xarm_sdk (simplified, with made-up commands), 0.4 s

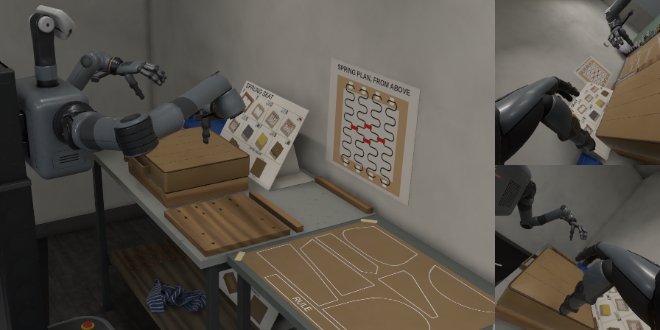R 439 -220 251, 6 47 -88, 12 87 47, 90, tips 17 -6 124, 28 100 125, 6 100 125, -13 40 66. L 484 209 261, 52 -40 -76, -39 68 -62, 90, tips 17 6 124, 28 -100 125, 6 -100 125, -17 -100 121. Base. Camera -582 -1996 960, 52 77 -38, 83 -56 1
right.set_servo_cartesian([439.4, -220.3, 250.9, 151.7, -0.4, 172.1])
right.set_gripper_position(794)
right.move_thumb(16.9, -6.5, 123.8)
right.move_index(28.4, 99.7, 124.8)
right.move_middle(5.6, 99.8, 124.5)
right.move_ring(-13.1, 40.2, 66.4)
left.set_servo_cartesian([484.5, 209.2, 260.9, -140.6, 11.1, -140.9])
left.set_gripper_position(794)
left.move_thumb(16.7, 6.4, 123.7)
left.move_index(28.4, -99.5, 124.7)
left.move_middle(5.6, -100.2, 124.5)
left.move_ring(-17.4, -100.1, 121.0)
base.move(0.0, 0.0, 0.0)

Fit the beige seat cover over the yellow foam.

finish()
